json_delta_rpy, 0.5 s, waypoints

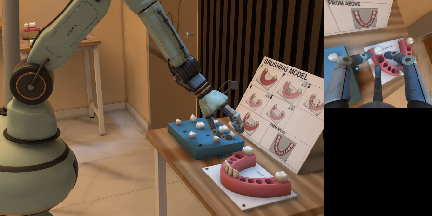R 555 -187 116, 47 -47 -74, -69 -72 2, 35, tips 0 -26 146, 22 12 147, -22 13 147. Base. Camera -80 -1207 658, 33 87 -36, 93 -36 -2

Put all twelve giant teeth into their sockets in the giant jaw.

{"arm": {"position": {"x": 49.1, "y": 92.7, "z": -11.0}, "rotation": {"roll": -19.8, "pitch": 10.0, "yaw": -24.8}, "thumb": {"thumb_x": 0.0, "thumb_y": -0.6, "thumb_z": -0.1}, "index": {"index_x": 0.2, "index_y": 0.7, "index_z": -0.4}, "middle": {"middle_x": -0.2, "middle_y": 0.0, "middle_z": -0.2}}}
